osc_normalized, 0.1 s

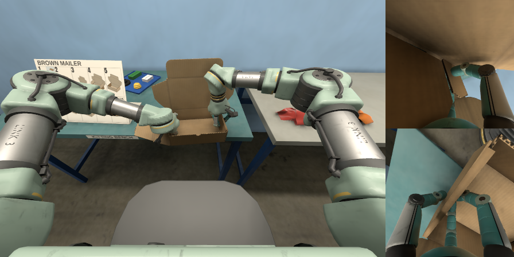R 555 -133 37, 2 -20 -98, -9 98 -20, 10, tips 0 -15 145, 12 9 142, -5 8 142. L 559 107 21, 65 2 -76, -4 100 0, 0, tips 0 11 132, 3 -4 132, -7 -4 131. Base. Head 0 47. Camera 103 0 487, 68 0 -73, 0 -100 0

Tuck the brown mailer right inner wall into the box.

[-0.010, 0.011, 0.014, 0.000, 0.000, 0.000, 0.47, 0.000, -0.017, -0.002, 0.000, 0.000, 0.000, -0.004, 0.008, -0.001, 0.000, 0.000, 0.000, 0.000, 0.000, 0.000, 0.80, 0.000, 0.000, 0.000, 0.000, 0.000, 0.000, 0.000, 0.000, 0.000, 0.000, 0.000, 0.000, 0.000, 0.000]
